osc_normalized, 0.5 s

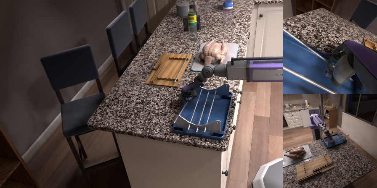R 663 282 28, -9 28 -96, 95 30 0, 0, tips 18 39 103, 20 53 102, 7 32 74, -8 28 68, -17 31 59. Base. Camera -37 1338 1072, 57 -57 -59, -77 -61 -16

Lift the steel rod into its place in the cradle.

[-0.030, 0.078, 0.218, -0.220, -0.067, -0.011, 1.00, 0.000, 0.000, 0.000, 0.000, 0.000, 0.000, 0.000, 0.000, -0.009, 0.000, 0.000, 0.000, 0.000, 0.000, 0.000, 0.000, 0.000, 0.000]
